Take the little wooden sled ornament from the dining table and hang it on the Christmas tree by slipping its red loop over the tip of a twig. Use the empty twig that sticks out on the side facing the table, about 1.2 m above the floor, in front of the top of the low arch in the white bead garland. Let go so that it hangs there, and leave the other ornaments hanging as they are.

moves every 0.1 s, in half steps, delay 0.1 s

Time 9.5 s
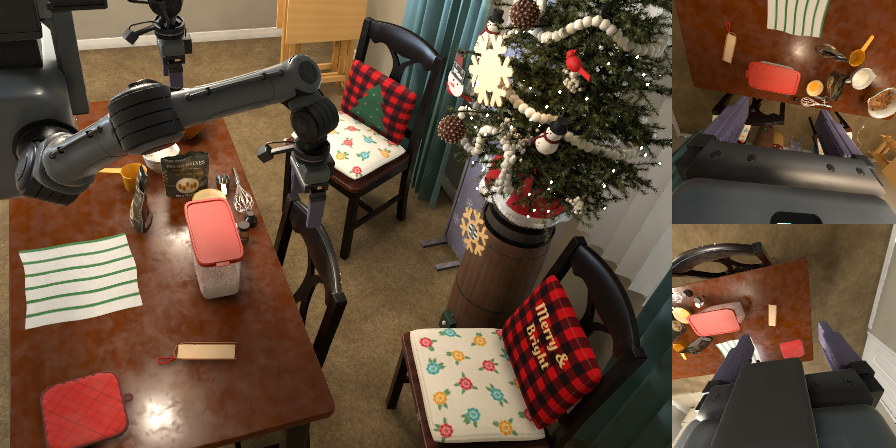C543 R507721493500600500534500406094e442649456 L425712579500600500466500594094e363628630

hold
B500500497
B500500489
B500500479
B500500468
B500500458
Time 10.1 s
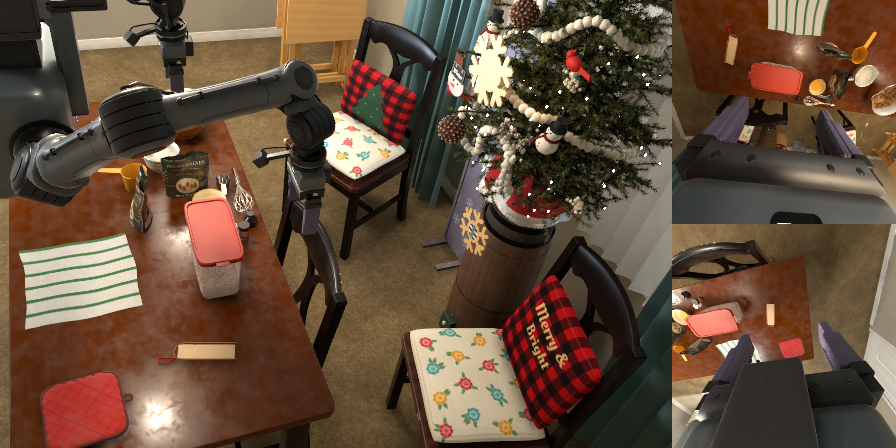C543 R505722486500600500530500405094e439649453 L427712576500600500470500595094e366628629

B500500449
B500500441
B500500435
B500500429
B500500425
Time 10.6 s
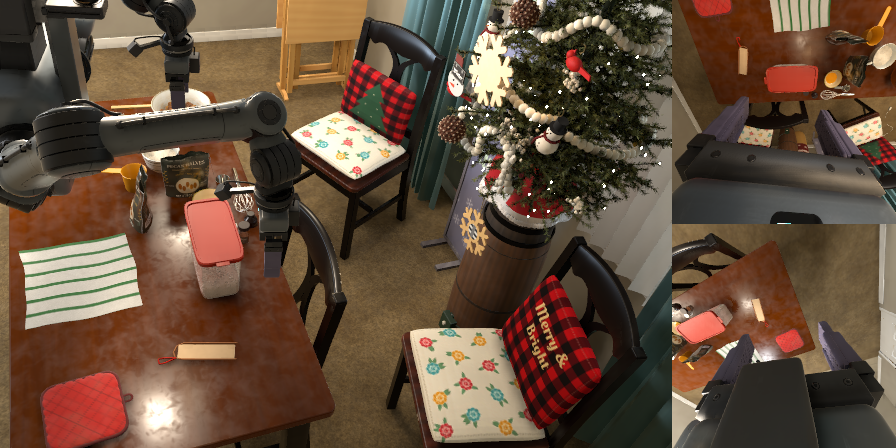C543 R490721455500600500509500400094e420649438 L433712559500600500492500600094e384628625

B500500423
B500500422
B500500423
B500500425
B500500428
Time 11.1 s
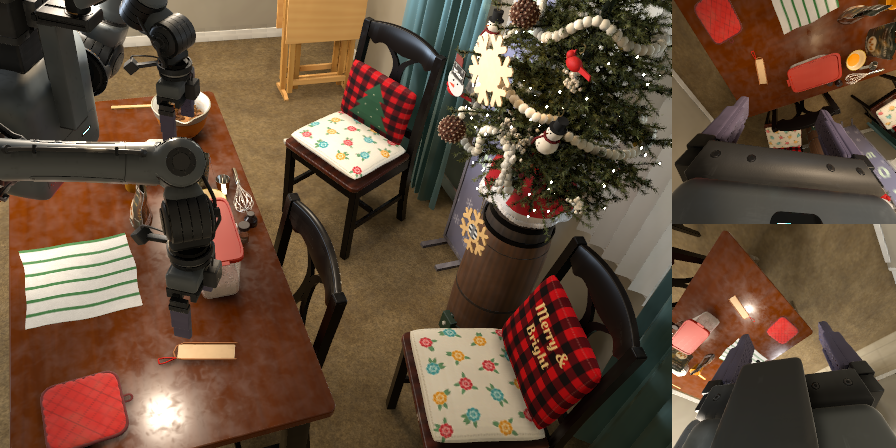C543 R459721419500600500479500402094e387649423 L436712536500600500521500598094e408628613

B500500433
B500500440
B500500448
B500500456
B500500465
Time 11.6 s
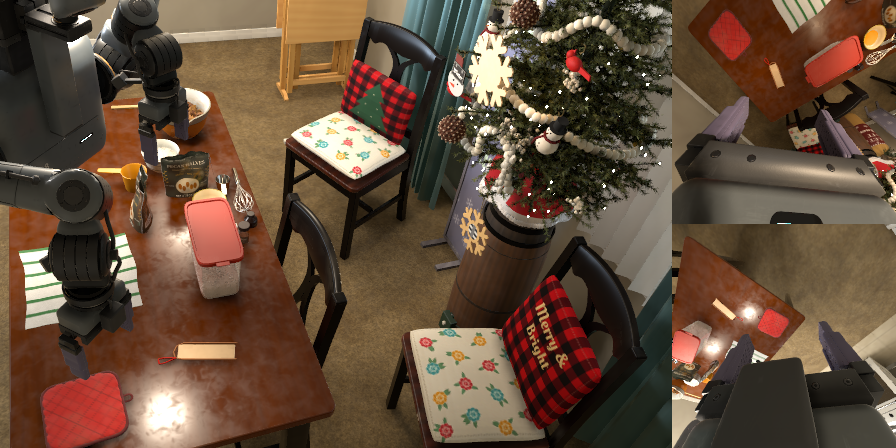C543 R428721398500600500457500410094e358649419 L433712517500600500544500590094e424628598

B500500475
B500500486
hold
hold
L501522498500498500494e522510490 B500500500
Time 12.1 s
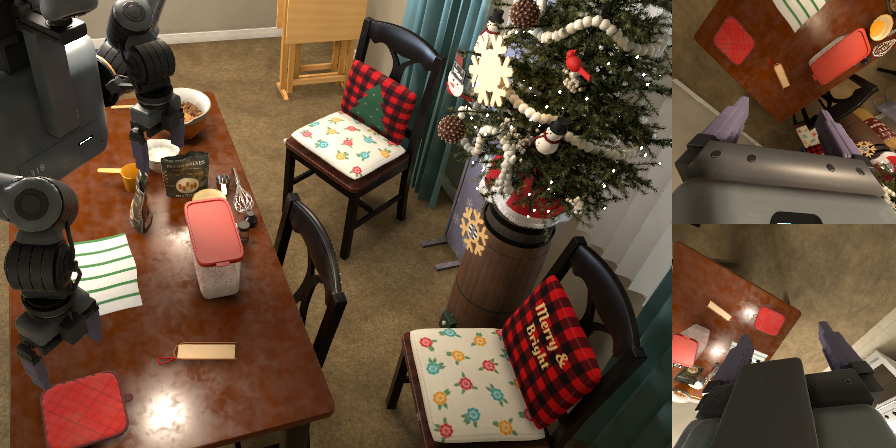C543 R419721394500600500451500413094e348649419 L431712512500600500549500587094e429628592

L503546495500494500486e545520480
L505568491500490500500e550526472
L508588491500488500500e546528462
L509606489500488500500e546532451
L510614487498486499500e549536443
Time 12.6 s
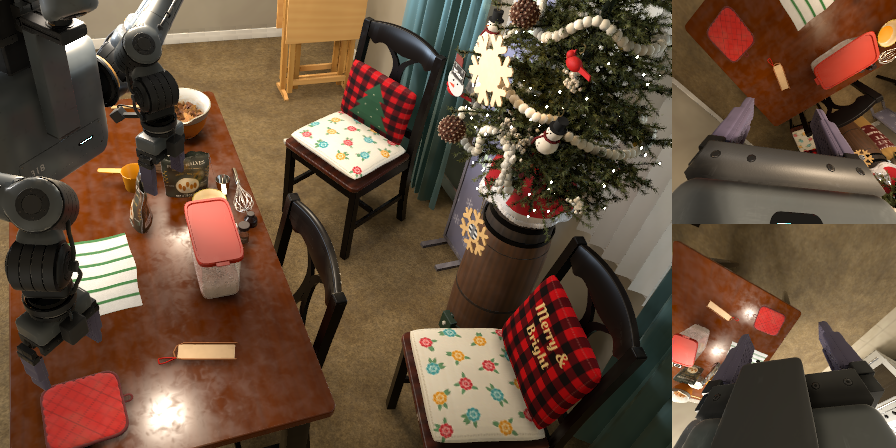C543 R419722394500600500451500413094e348649419 L432729510500600501542499591080e439633586

L508618486498484499500e547542437
L507618488500484500500e543548433
L507618488500486500500e541554432
L509618489498486499500e539560432
L509618489498484499500e536568433
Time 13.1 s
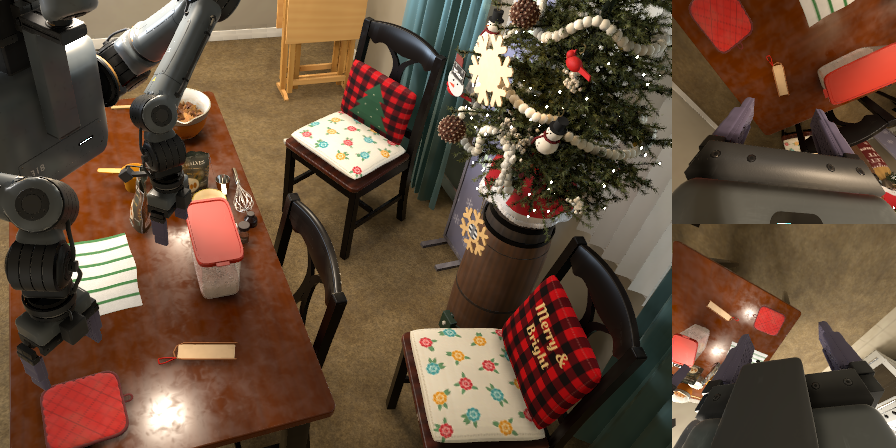C543 R419721394500600500451500413094e348649419 L435762507500600501529499596080e452646568

L509618489498484499500e533574434
L506618490498486499500e530580439
L506618490500486500500e525586443
L508618491500484500500e520590447
L508618491498484499500e529604464
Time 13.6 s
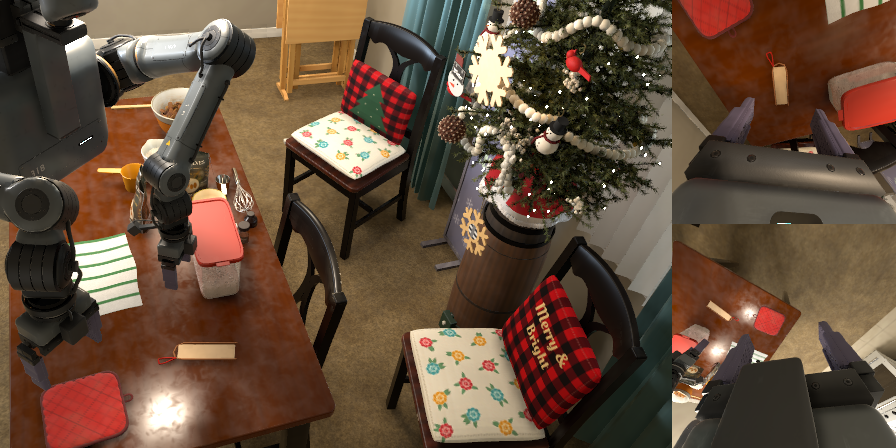C543 R419722394500600500451500413094e348649419 L437795504500600501515499599080e460668550

L508618491498486499500e536626482
L505620491498486499500e538646502
L505618491500484500500e527646509
L506618494500484500500e510636511
L506618494498486499500
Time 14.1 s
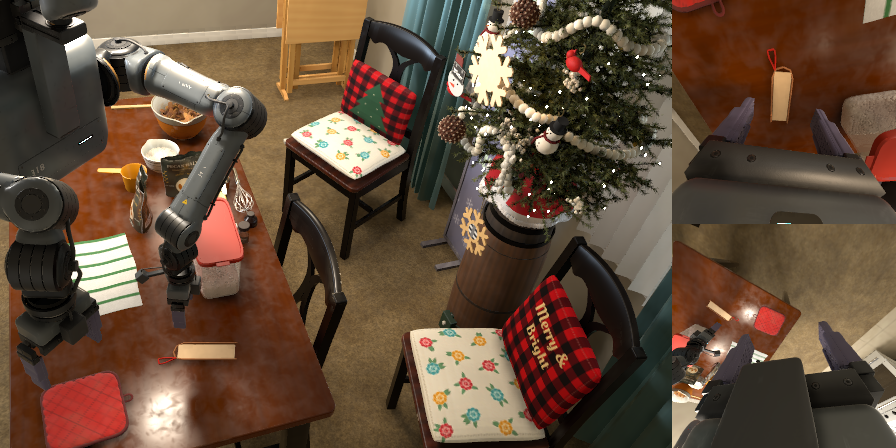C543 R419721394500600500451500413094e348648419 L438828502500600500500500600080e468703545

L506616494498488499500
L505600491e479590499
L505582496500498500500e481580507
L503558499
L502536497
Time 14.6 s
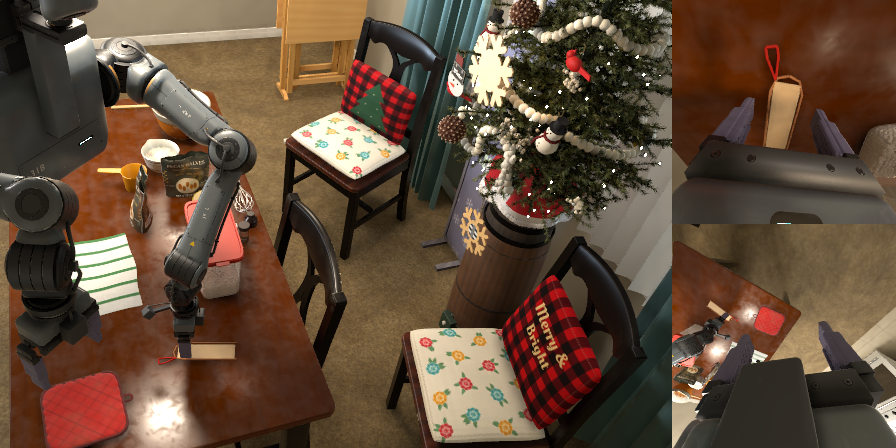C543 R419722394500600500451500413094e348649419 L440856501500600501492499600080e464731545

L502518497
L502508501
L500504500
hold
hold
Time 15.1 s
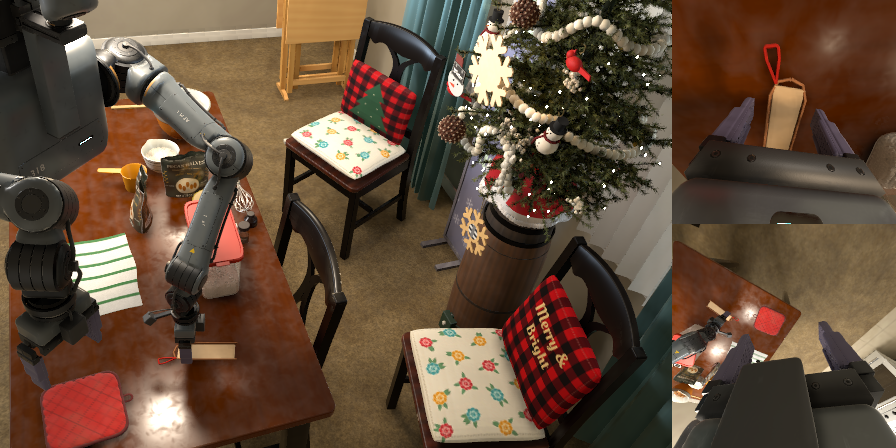C543 R419721394500600500451500413094e348649419 L440860500500600500493500600080e462735545

hold
L502510501
L502520504
L501524505
L501524503
L501518503498498499500
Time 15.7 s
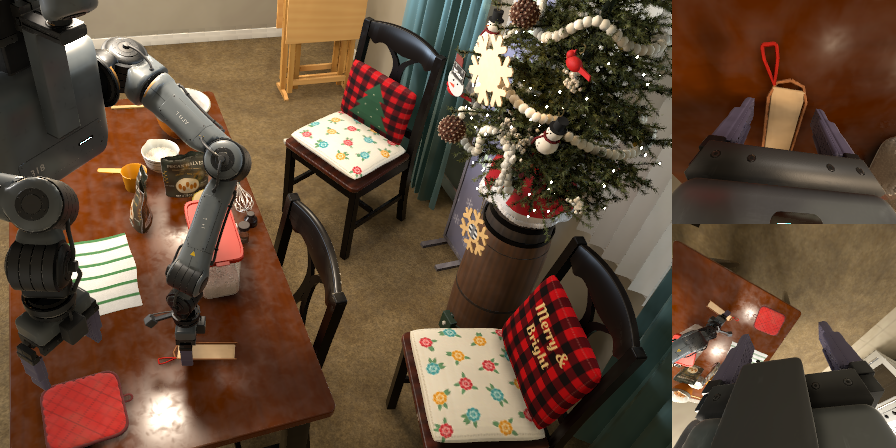C543 R419722394500600500451500413094e348649419 L440864501500600500493500600080e461737545

L502512501
L502506501
hold
L498500499500500500469
hold
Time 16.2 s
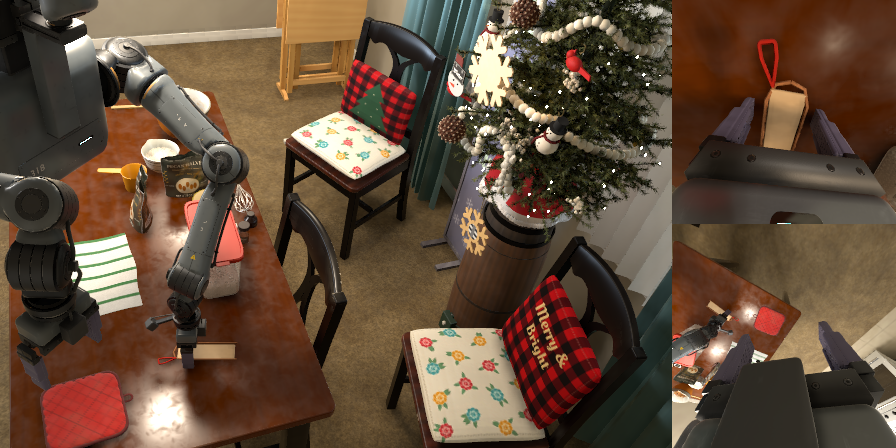C543 R419721394500600500451500413094e348649419 L440867501500600499492501600080e460739545

hold
hold
hold
hold
hold
hold
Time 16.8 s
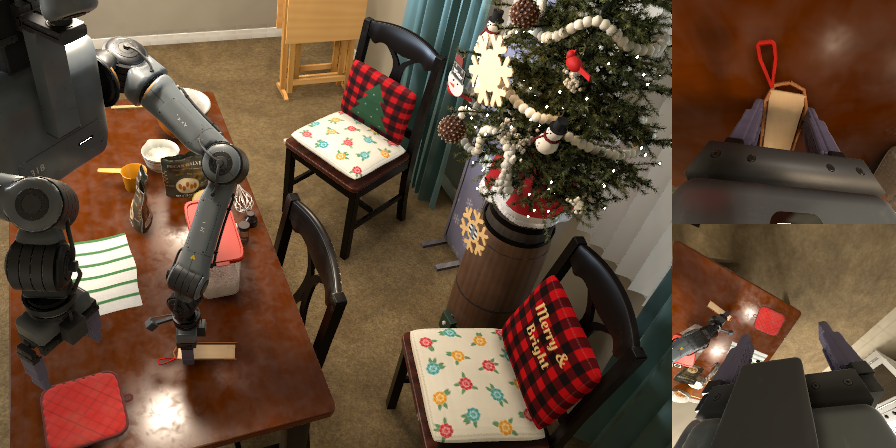C543 R419721394500600500451500413094e348649419 L440867501500600499492501600055e460739545

L500500500500500500492
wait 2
L500480500
L500456500
L503432499
L500416493499500502500
L496410467489496503500
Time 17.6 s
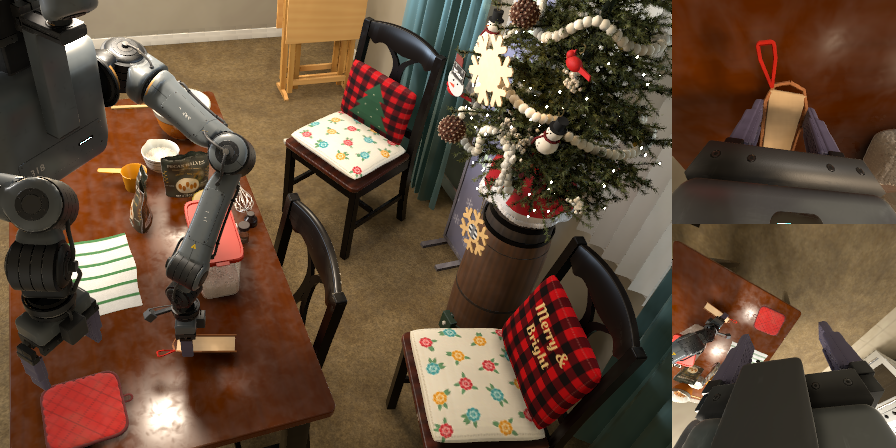C543 R419722394500600500451500413094e348649419 L440855501500600499492501600055e464733546

L494414440476490504500
L491438410463484508500
L493464391453480509500
L501468386450476509500
L513460389451474508500
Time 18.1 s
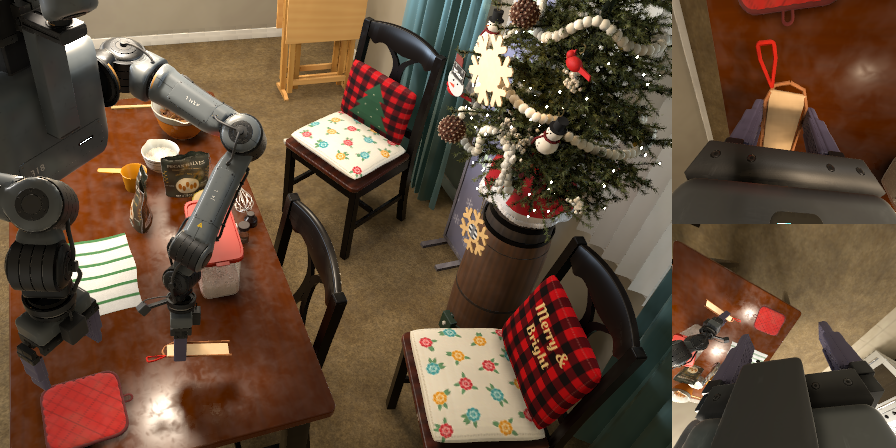C543 R419722394500600500451500413094e348649419 L439838479497595469478530593055e469724552

L528450395450472505500
L536442405450470505500
L546436416453468504500
L557430425453466504500
L567426440454464503500
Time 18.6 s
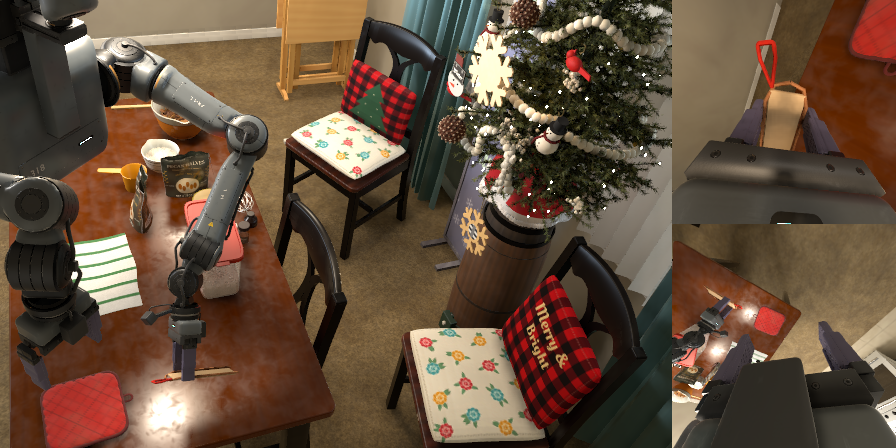C543 R419721394500600500451500413094e348649419 L448822453507572431453564561055e471730559

L578426456457464502500
L585424467458462503500
L590422479458460503500
L592422495460460504500
L599426511462460505500
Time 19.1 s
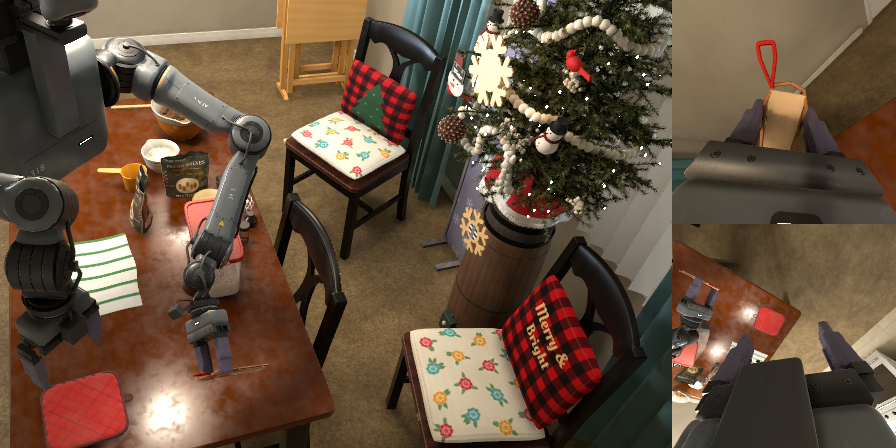C543 R419721394500600500451500413094e348649419 L470801443534541415437577512055e472735566

L601428526463458503500
L601432538463456503500
L598438550465456504500
L598442562466458505500
L594450573466458505500
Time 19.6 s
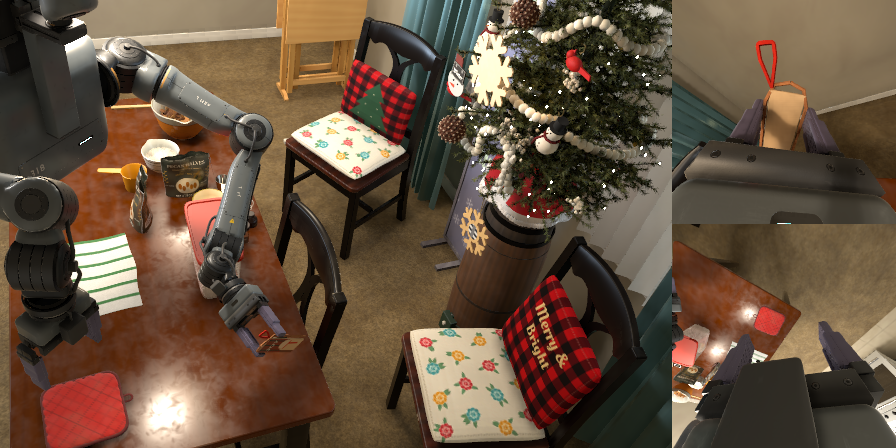C543 R419721394500600500451500413094e348649419 L498782453565515426439569461055e472738573

L588456583468456506500
L581462591469458505500
L579468597469458505500
L571476603470460507500
L561480604470460507500e500504516
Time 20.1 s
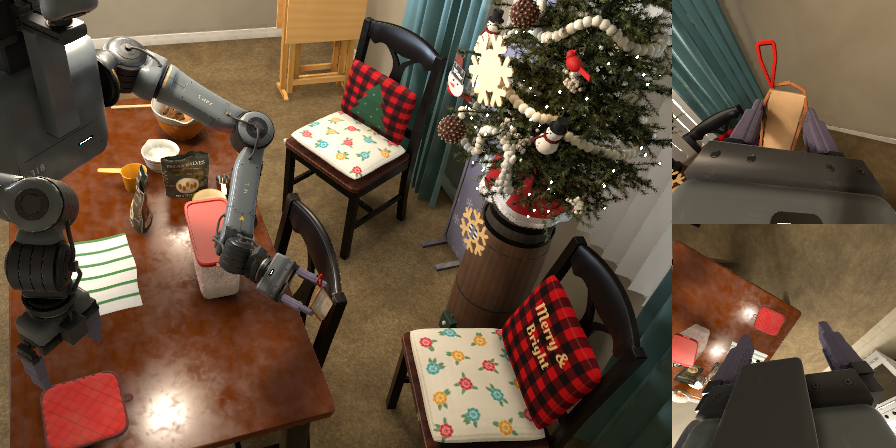C543 R419721394500600500451500413094e348649419 L521771478589502455459548422055e472740579

L551486598474464505500
L541492583478470505500
L530496563484478504500
L521496543489486503500
L511498521495492501500
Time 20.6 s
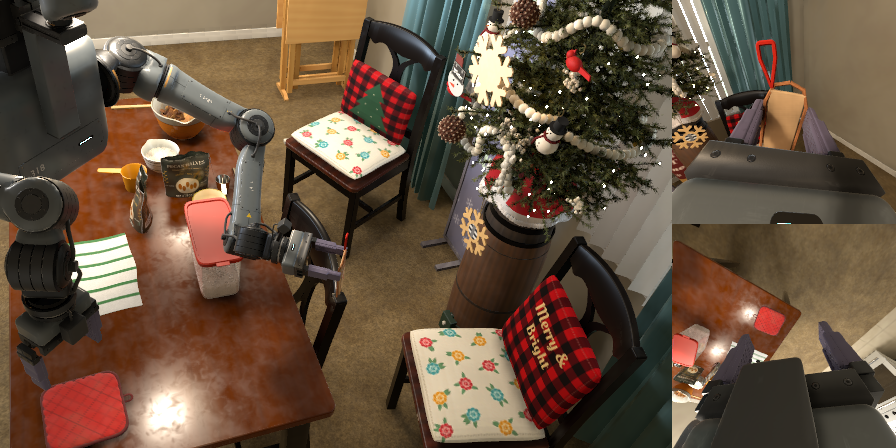C543 R419722394500600500451500413094e348649419 L533768501598500480481528406055e471742584

hold
hold
hold
hold
B503501503
B511503512
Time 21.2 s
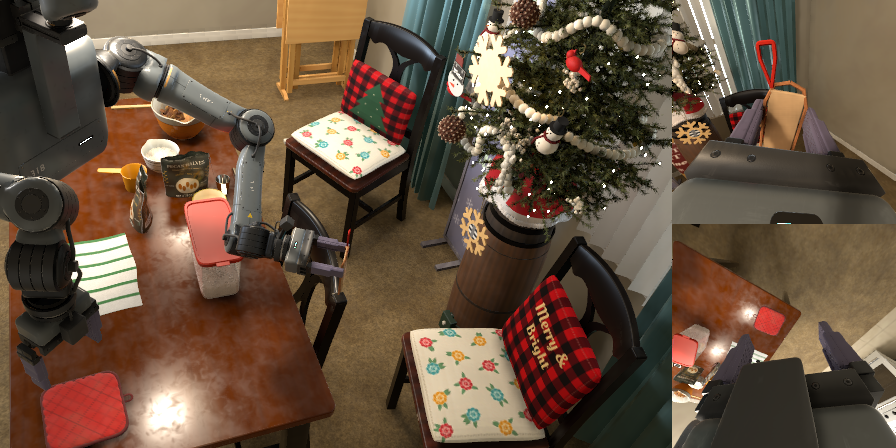C543 R419721394500600500451500413094e348649419 L534768502598500483483526405055e471742584

B523506526
L504496500 B534510539
B544513550
B552516558
B557518564
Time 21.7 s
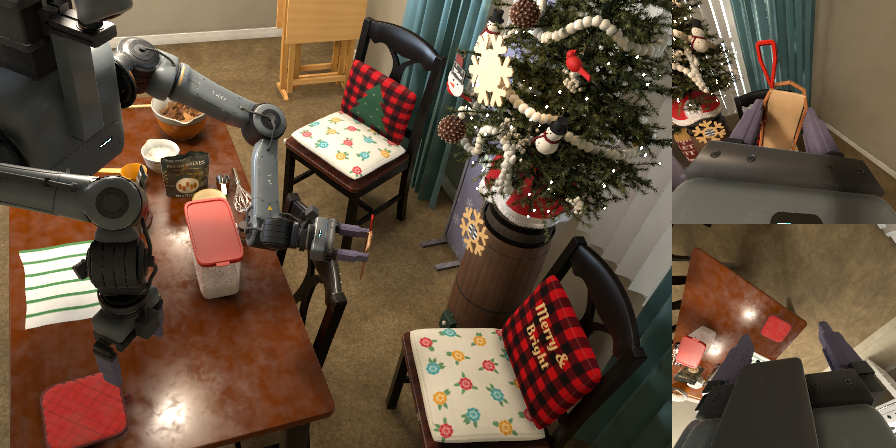C543 R449722399500600500461500408094e376649416 L551768520600500494494526404055e480742594

B559519568
B559519569
B558519567
B554517561
B547514553
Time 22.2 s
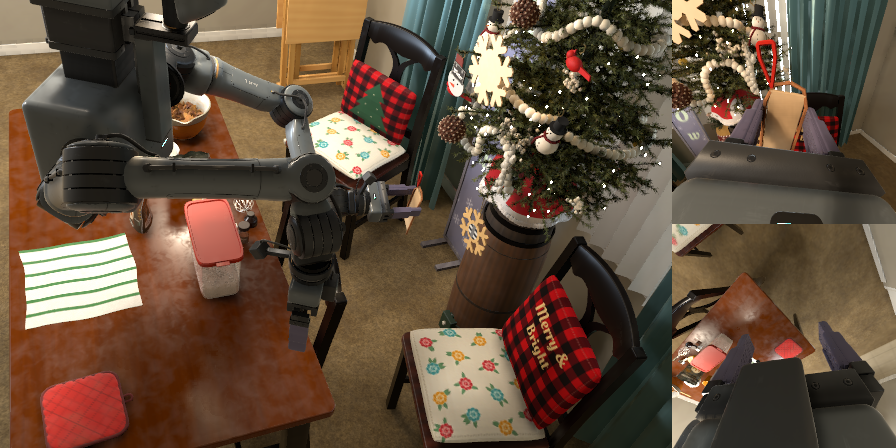C543 R516721423500600500486500401094e441649421 L583768565598500519519526405055e495742619

B537511544
B527508532
B516505519
hold
hold
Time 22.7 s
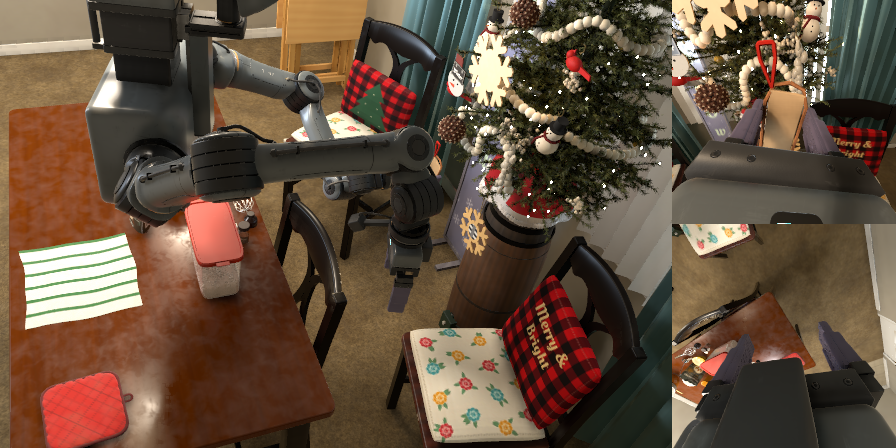C543 R551721444500600500501500400094e477649431 L596767596594500534533526409055e501742636

hold
hold
hold
hold
L515500509
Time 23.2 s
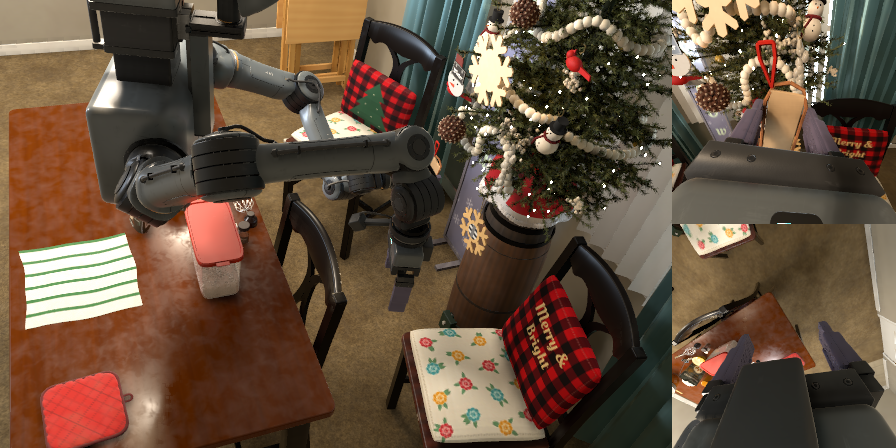C543 R550721444500600500501500400094e476649431 L596768595594500534533526409055e501742635

L533500522
L549500532
L557502537
L562502540
L563500543498500499500
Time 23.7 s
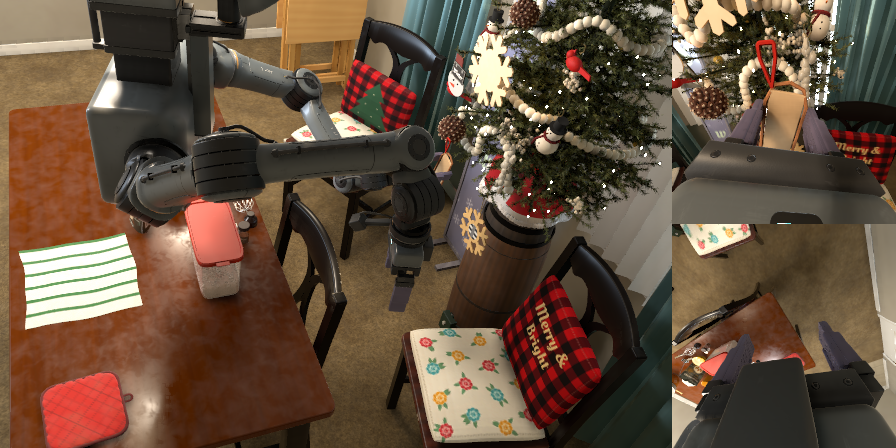C543 R550722444500600500501500400094e476649431 L606768602594500534533526409055e500742638

L558500540
L550502533
L533502522
L521500512
L510500506
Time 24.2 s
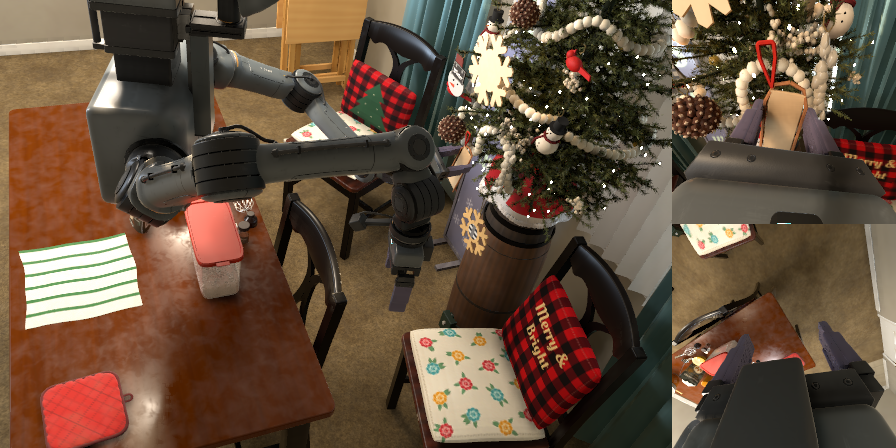C543 R550721444500600500501500400094e476649431 L620768611594499534533525409055e500743637

L505500503
hold
hold
hold
L511500504
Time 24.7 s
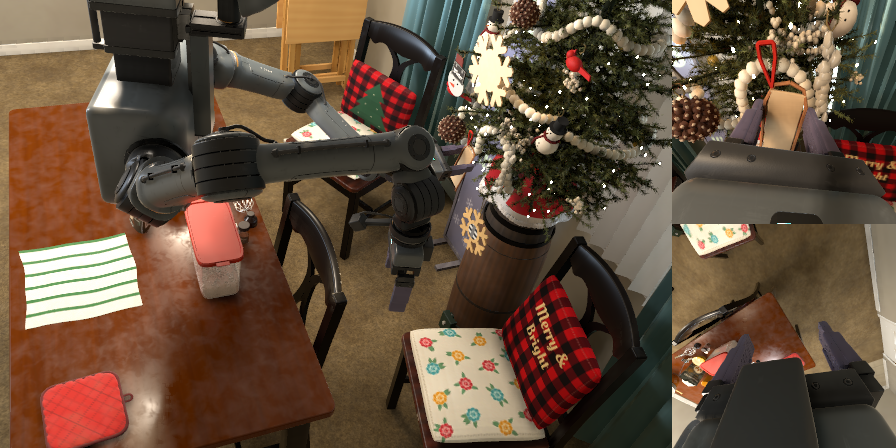C543 R550721444500600500501500400094e476649431 L622768612594500534533525409055e500743637

L524500507499500502500
L527500509
L527502509
L525508508
L524510507
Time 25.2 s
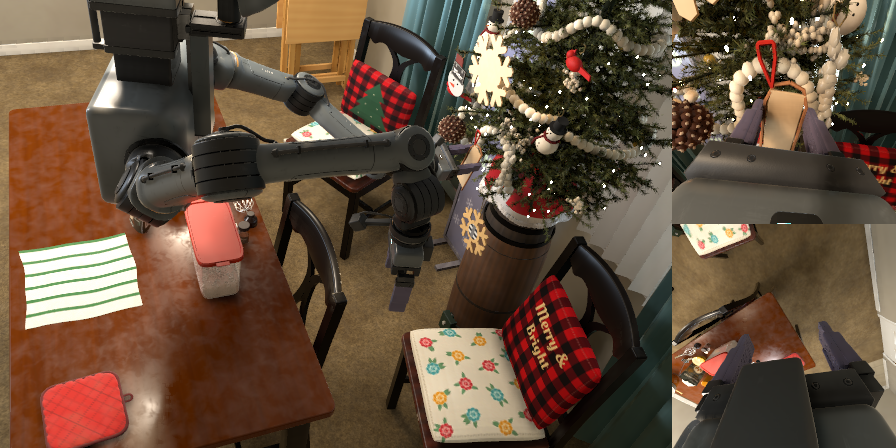C543 R550722444500600500501500400094e476649431 L628769614594500534533525409055e502743634

L521514508502500501500
L519516507
L516516505
L511512504
hold
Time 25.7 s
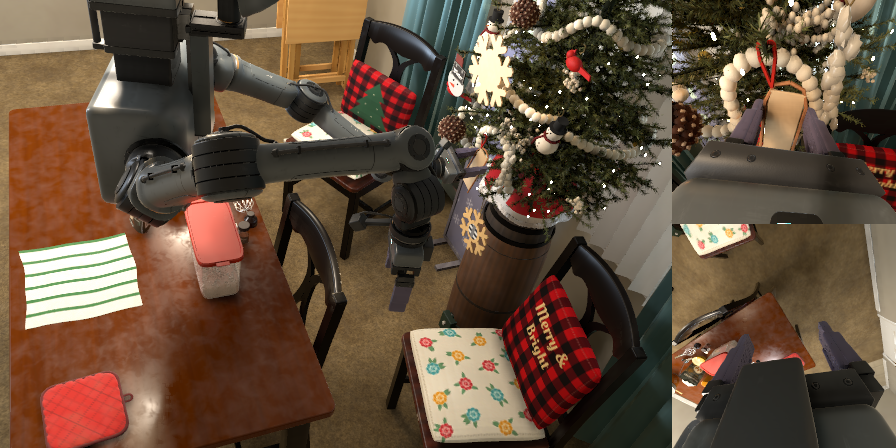C543 R550721444500600500501500400094e476649431 L633773616594500534533526409055e504744627

hold
hold
L500500500500500500524
hold
hold
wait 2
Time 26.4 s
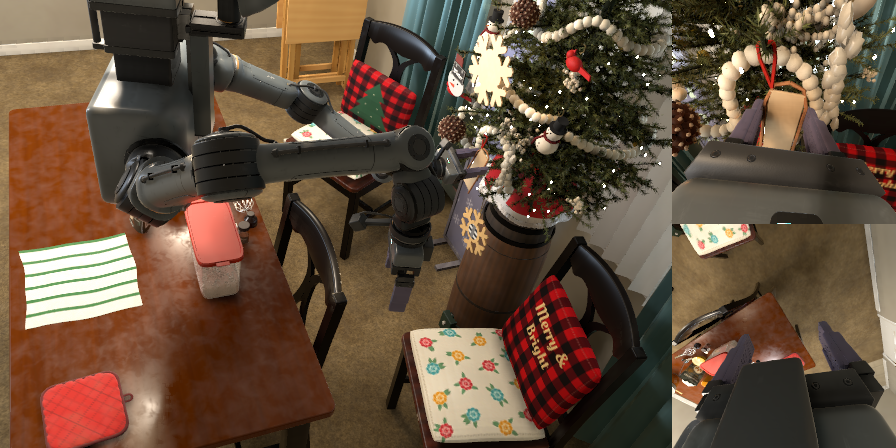C543 R550721444500600500501500400094e476649431 L634773617594501534533526409062e504744626

hold
L490500497
L473500491
L451502484
L433502476
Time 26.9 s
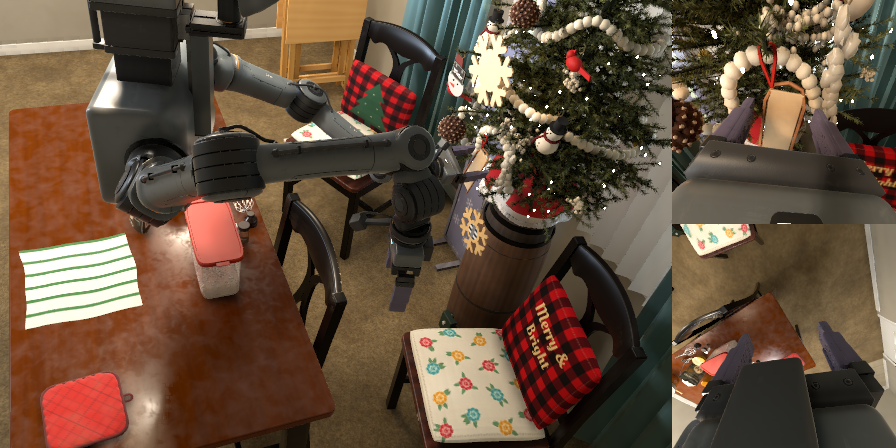C543 R550721444500600500501500400094e476649431 L631773615594501534533526409079e503744629

L425498473
L424498471
L435500477
L450500482
L471500490
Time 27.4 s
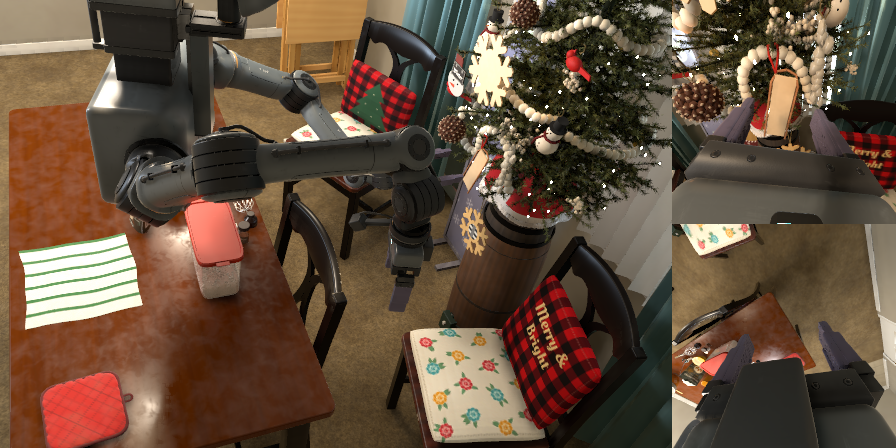C543 R550721444500600500501500400094e476649431 L612773609594501534533526409079e498744639

hold
L498500499
hold
hold
hold
